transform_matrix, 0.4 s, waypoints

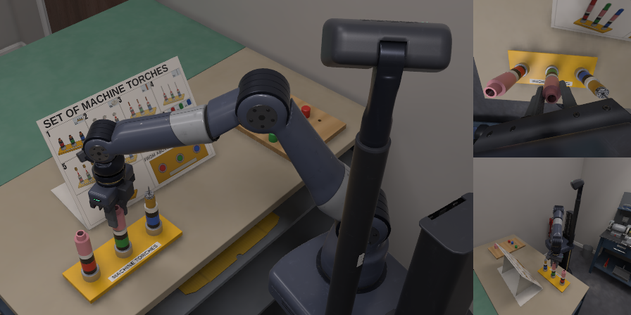R 388 427 144, 1 1 -100, 57 -82 0, 31. Base. Camera -514 693 1147, 62 -40 -67, -54 -84 0
matrix: 0.821 0.571 0.005 0.388 0.571 -0.821 0.008 0.427 0.009 -0.004 -1.000 0.144; gripper: 0.031
base: 0.000 0.000 0.000

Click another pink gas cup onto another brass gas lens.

matrix: 0.825 0.565 0.008 0.388 0.565 -0.825 0.007 0.427 0.010 -0.001 -1.000 0.136; gripper: 0.000
